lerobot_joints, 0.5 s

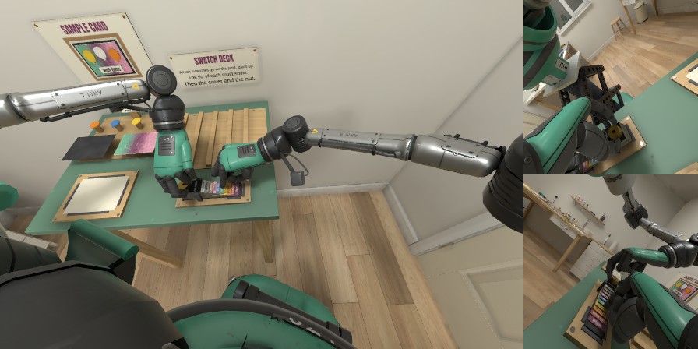R joints 90 1 -108 75 -16 43 83, 333 242 834, -27 43 -86, -47 72 51, 0, tips 21 44 80, 17 50 125, 6 44 74, -10 40 66, -22 39 60. L joints 98 87 -100 120 -65 100 58, 287 326 861, 1 1 -100, 92 40 1, 25, tips 15 -27 124, 24 -66 126, 6 -67 125, -10 -43 55, -22 -41 51. Torso joints 208. Base. Head 23 47. Camera 144 30 1244, 50 27 -82, 38 -92 -7
{"right_j1.pos": 90.2, "right_j2.pos": 1.4, "right_j3.pos": -108.4, "right_j4.pos": 75.3, "right_j5.pos": -16.4, "right_j6.pos": 43.0, "right_j7.pos": 83.2, "right_grip.pos": 0, "right_thumb_x.pos": 21.0, "right_thumb_y.pos": 43.8, "right_thumb_z.pos": 80.3, "right_index_x.pos": 16.9, "right_index_y.pos": 49.7, "right_index_z.pos": 125.1, "right_middle_x.pos": 5.8, "right_middle_y.pos": 43.7, "right_middle_z.pos": 74.4, "right_ring_x.pos": -10.2, "right_ring_y.pos": 40.0, "right_ring_z.pos": 66.1, "right_little_x.pos": -22.4, "right_little_y.pos": 39.0, "right_little_z.pos": 59.8, "left_j1.pos": 98.3, "left_j2.pos": 86.5, "left_j3.pos": -100.1, "left_j4.pos": 120.4, "left_j5.pos": -65.2, "left_j6.pos": 100.1, "left_j7.pos": 58.1, "left_grip.pos": 26, "left_thumb_x.pos": 14.6, "left_thumb_y.pos": -27.0, "left_thumb_z.pos": 124.2, "left_index_x.pos": 23.5, "left_index_y.pos": -66.4, "left_index_z.pos": 125.8, "left_middle_x.pos": 6.5, "left_middle_y.pos": -66.6, "left_middle_z.pos": 125.2, "left_ring_x.pos": -9.8, "left_ring_y.pos": -43.3, "left_ring_z.pos": 55.5, "left_little_x.pos": -22.0, "left_little_y.pos": -41.5, "left_little_z.pos": 50.6, "t1.pos": 207.7, "forward.pos": 0.0, "left.pos": 0.0, "turn_left.pos": 0.0, "pan.pos": 22.7, "tilt.pos": 46.7}

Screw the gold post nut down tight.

{"right_j1.pos": 90.0, "right_j2.pos": 1.0, "right_j3.pos": -108.7, "right_j4.pos": 74.9, "right_j5.pos": -16.2, "right_j6.pos": 42.8, "right_j7.pos": 82.9, "right_grip.pos": 0, "right_thumb_x.pos": 20.9, "right_thumb_y.pos": 43.7, "right_thumb_z.pos": 80.6, "right_index_x.pos": 15.8, "right_index_y.pos": 57.8, "right_index_z.pos": 126.1, "right_middle_x.pos": 5.8, "right_middle_y.pos": 43.7, "right_middle_z.pos": 74.3, "right_ring_x.pos": -10.4, "right_ring_y.pos": 40.1, "right_ring_z.pos": 65.8, "right_little_x.pos": -22.7, "right_little_y.pos": 38.3, "right_little_z.pos": 59.2, "left_j1.pos": 98.7, "left_j2.pos": 111.4, "left_j3.pos": -102.0, "left_j4.pos": 128.9, "left_j5.pos": -61.2, "left_j6.pos": 68.4, "left_j7.pos": 101.6, "left_grip.pos": 20, "left_thumb_x.pos": 14.5, "left_thumb_y.pos": -30.8, "left_thumb_z.pos": 124.2, "left_index_x.pos": 23.5, "left_index_y.pos": -62.6, "left_index_z.pos": 124.8, "left_middle_x.pos": 6.5, "left_middle_y.pos": -63.1, "left_middle_z.pos": 125.2, "left_ring_x.pos": -9.7, "left_ring_y.pos": -39.8, "left_ring_z.pos": 66.3, "left_little_x.pos": -21.0, "left_little_y.pos": -39.3, "left_little_z.pos": 60.0, "t1.pos": 207.8, "forward.pos": 0.0, "left.pos": -0.1, "turn_left.pos": 0.0, "pan.pos": 22.7, "tilt.pos": 46.7}
